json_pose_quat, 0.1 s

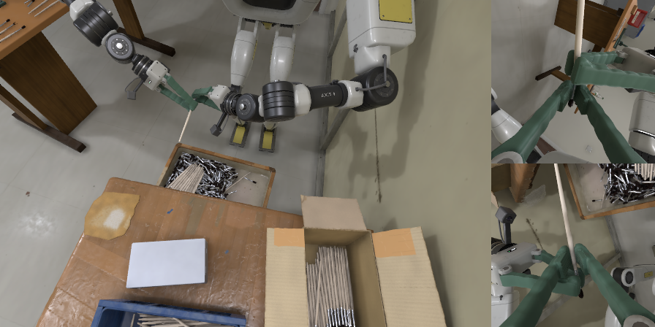R 498 -157 90, 16 79 -60, -21 -56 -80, 6. L 458 -146 97, -41 -80 -43, 2 -48 88, 3. Camera 1001 111 739, -46 -7 -89, -20 98 2
{"right": {"position": [0.498, -0.157, 0.090], "rotation": [0.448, -0.884, 0.133, -0.024], "gripper": 0.006}, "left": {"position": [0.458, -0.146, 0.097], "rotation": [0.500, 0.841, -0.098, -0.183], "gripper": 0.003}}

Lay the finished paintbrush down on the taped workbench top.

{"right": {"position": [0.496, -0.159, 0.091], "rotation": [0.446, -0.881, 0.148, -0.048], "gripper": 0.000}, "left": {"gripper": 0.000}}
